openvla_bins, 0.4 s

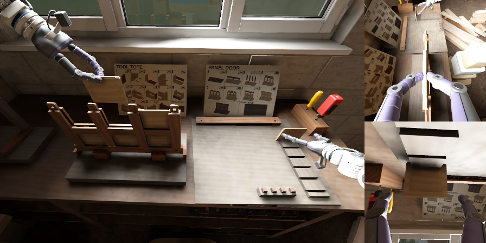R 545 65 707, 0 -31 95, -100 0 0, 126, tips 0 -75 146, 0 74 146. L -240 -128 441, 62 54 57, -1 73 -68, 1, tips 0 9 144, 0 -8 146. Base. Head 0 46. Camera 668, 0 -69 -72

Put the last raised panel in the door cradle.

127 126 158 128 128 128 255 128 128 128 128 128 128 127 142 143 129 127 127 0 128 128 128 128 128 128 128 128 128 128 128
